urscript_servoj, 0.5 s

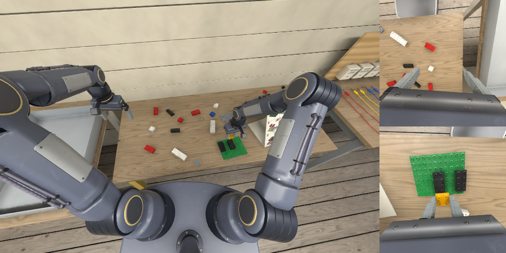R joints 8 52 -1 98 -37 33 7, 480 -237 84, 0 0 -100, -28 96 0, 31. L joints 1 18 -14 98 -17 60 -7, 437 344 307, 0 0 -100, 0 100 0, 110. Torso joints 574. Base. Camera 44 2 835, 55 1 -83, 2 -100 0
servoj([0.1330, 0.9008, -0.0176, 1.7140, -0.6431, 0.5685, 0.1230]) # right
rq_move(184) # right
servoj([0.0186, 0.3167, -0.2515, 1.7117, -0.3012, 1.0522, -0.1137]) # left
rq_move(0) # left
set_torso([0.574])
set_base([0.000, 0.000, 0.0000])

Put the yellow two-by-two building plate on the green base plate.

servoj([0.3498, 0.8808, -0.0808, 1.8104, -0.7050, 0.4017, -0.0294]) # right
rq_move(255) # right
servoj([0.0188, 0.3182, -0.2516, 1.7105, -0.3014, 1.0518, -0.1136]) # left
